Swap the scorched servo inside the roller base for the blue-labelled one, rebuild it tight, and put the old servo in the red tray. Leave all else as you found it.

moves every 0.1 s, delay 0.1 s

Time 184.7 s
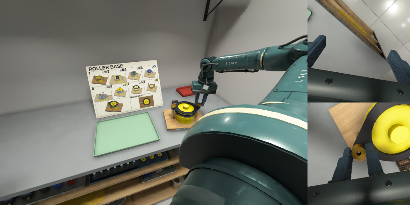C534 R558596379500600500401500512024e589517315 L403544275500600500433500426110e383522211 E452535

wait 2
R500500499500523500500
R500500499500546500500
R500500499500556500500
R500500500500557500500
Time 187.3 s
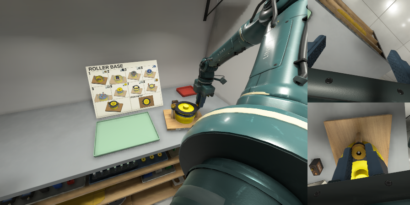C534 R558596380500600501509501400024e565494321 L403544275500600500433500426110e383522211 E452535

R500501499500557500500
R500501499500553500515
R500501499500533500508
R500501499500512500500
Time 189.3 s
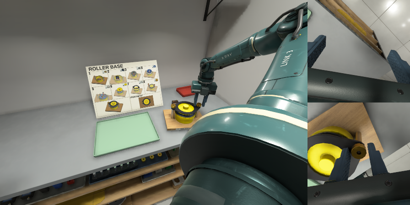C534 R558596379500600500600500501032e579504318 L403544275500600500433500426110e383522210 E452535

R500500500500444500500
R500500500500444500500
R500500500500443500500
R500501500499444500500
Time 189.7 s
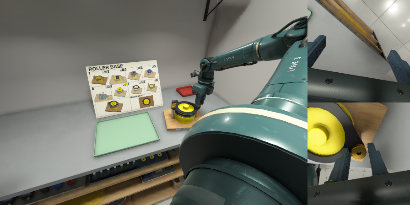C534 R558596379500600500574500568032e582508317 L403544275500600500433500426110e383522210 E452535

R500501500499444501500
R500500500499444501500
R500499500500444500500
R500500500500443500500
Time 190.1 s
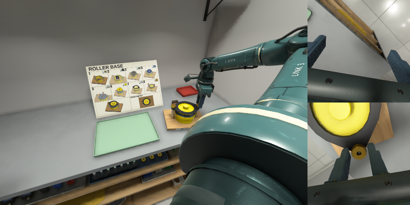C534 R558596379500600500499500600032e586512316 L403544275500600500433500426110e383522211 E452535

R500501500500444500500
R500500501500444500500
R500500500499444500500
R500500500499444500500
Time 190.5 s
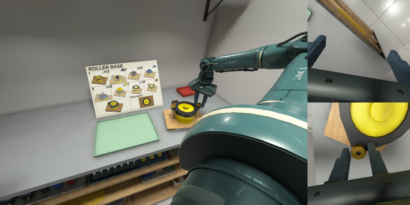C534 R558596380500600500426500567032e588515315 L403544275500600500433500426110e383522211 E452535

R500500500500447501468
R500500500500466501500
R500500500500488500500
hold
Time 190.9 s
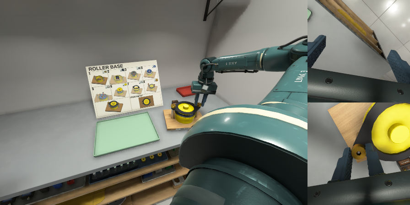C534 R558596380500600500401500512024e589517315 L403544275500600500433500426110e383522211 E452535

hold
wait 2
R500500500500523499500
R500500500500546499500
R500500500500556500500
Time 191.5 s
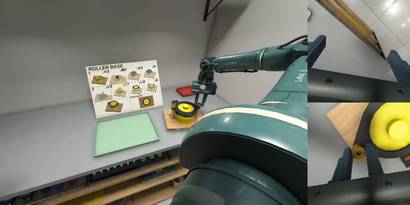C534 R558596380500600500410500543024e588516315 L403544275500600500433500426110e383522211 E452535

R500500500500556500500
R500500500500557499500
R500500500500557499500
R500500500500556499500
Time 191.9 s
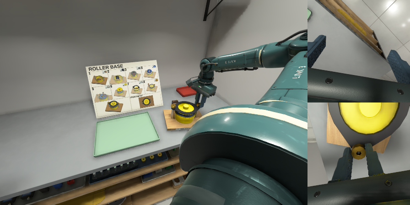C534 R558596380500600500472500596024e586513316 L403544275500600500433500426110e383522211 E452535

R500500500500556499500
R500500500500557500500
R500500500500556500500
R500500500500556499500
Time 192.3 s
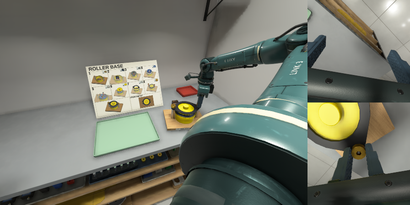C534 R558596380500600500552500586024e584510317 L403544275500600500433500426110e383522211 E452535

R500500500500557499500
R500500500500556499500
R500500500501556499500
R500500500501557499500
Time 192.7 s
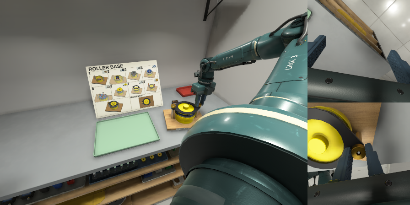C534 R558596380500600500598500519024e580505318 L403544275500600500433500426110e383522211 E452535

R500500500500557499500
R500500500500556499500e488490503
R500500500500556499500
R500500500500556499500
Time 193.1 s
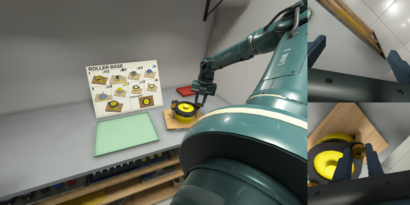C534 R558596380499600500586500448024e576501319 L403544275500600500433500426110e383522211 E452535

R500500500500557499500
R500500500500556499500
R500500500500556499500
R500501500500556499500
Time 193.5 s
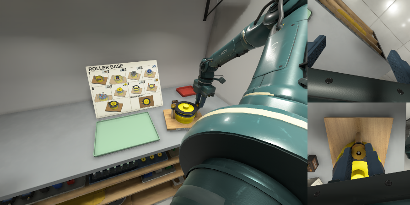C534 R558596380500600500508500400024e566495321 L403543275500600500433500426110e383522211 E452535

R500501500500556499500
R500501500500556499500
R500501500500553500515
R500501500500533500508
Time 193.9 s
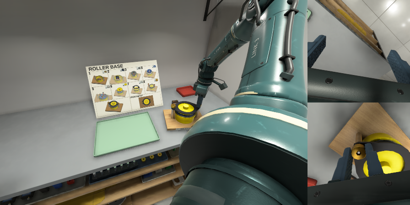C534 R558596380500600500440500420024e559492323 L403543275500600500433500426110e383522211 E452535

hold
hold
R500499500500500500500
hold
hold
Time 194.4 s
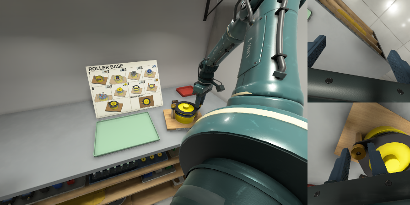C534 R558597380500600500426500433032e555491324 L403543275500600500433500426110e383522211 E452535

hold
R500500500500478500500
R500500500500457500500
R500500500500448500500
R500500500500448500500
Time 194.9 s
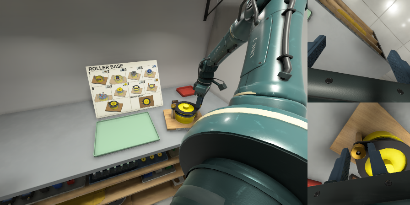C534 R558597380500600500458500409032e561493322 L403543275500600500433500426110e383522211 E452535

R500500500499448500500
R500500500499448500500
R501500500500448500500
R500501500500448501500
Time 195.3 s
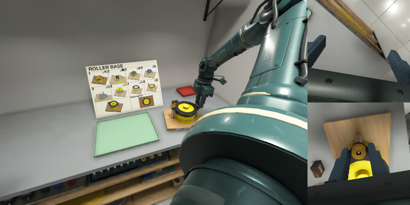C534 R558596380500600500524500403032e568496321 L403543275500600500433500426110e383522211 E452535

R500501500500448501500
R500500500500448500500
R500500500500449500500
R500500500500448500500
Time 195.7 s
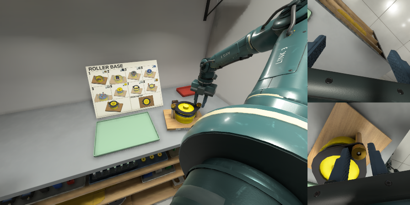C534 R558597380500600500585500447032e575501319 L403543275500600500433500426110e383522211 E452535

R501500500500448500500
R500500499499448500500
R500500500499448500500
R500500500500448501500
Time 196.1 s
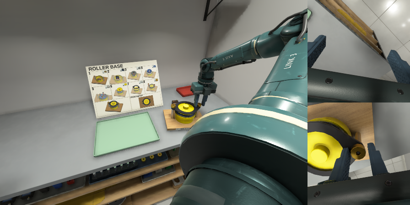C534 R558597379500600500595500532032e582507317 L403543275500600500433500426110e383522211 E452535

R500500500500448501500
R500500500500448500500
R500500500500448500500
R500501500499448500500
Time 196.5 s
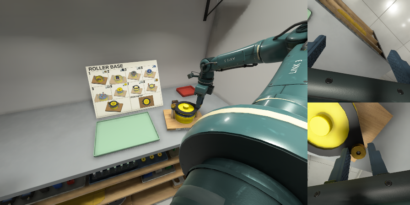C534 R558596380500600500546500589032e585511316 L403543275500600500433500426110e383522211 E452535

R500500500499448500500
R500500500500448501500
R500500499500448501500
R500500499500448500500
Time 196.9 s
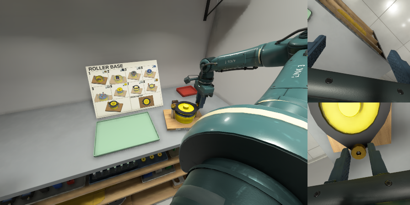C534 R558597379500600500480500598032e587514316 L403543275500600500433500426110e383522211 E452535

R500500500500448500500
R500500500500451500468
R500500500500469500500
R500500500499488500500
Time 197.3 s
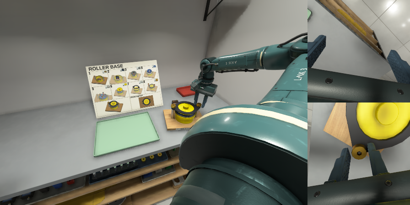C534 R558596379500600501415499553025e588516315 L403543275500600500433500426110e383522211 E452535

hold
hold
hold
hold
R501500500500523499500
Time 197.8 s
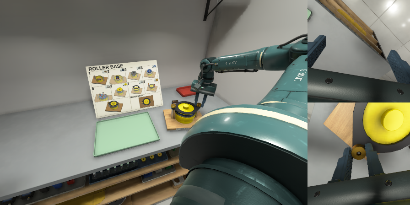C534 R558596379500600500413500549024e588516315 L403543275500600500433500426110e383522211 E452535

R501501500500546499500
R501501500500555499500
R501501500500556499500
R501501499500556499500
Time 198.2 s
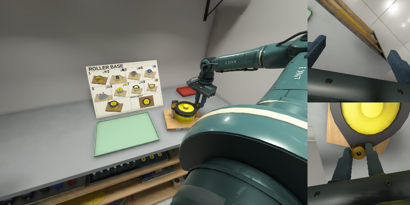C534 R558597380499600500468500595024e587514316 L403544275500600500433500426110e383522211 E452535

R501501499500556499500
R501501499500556499500
R501501499500556499500
R501501499500556499500
